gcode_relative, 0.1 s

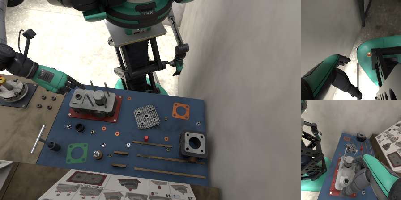R 225 -374 969, -28 23 -93, 71 70 -4, 68, tips 16 -10 124, 15 102 125, 6 44 74, -10 40 66, -21 39 60. L 73 212 636, -60 -27 -76, -63 -43 65, 96, tips 15 12 123, 21 -106 124, 4 -106 125, -13 -107 122, -28 -104 102. Base. Camera 683 -263 1522, -42 24 -87, 40 91 6

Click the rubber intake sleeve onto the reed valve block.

T1 G91 G1 X0.0 Y0.0 Z0.0 A0.0 B0.0 C0.0 S72.2
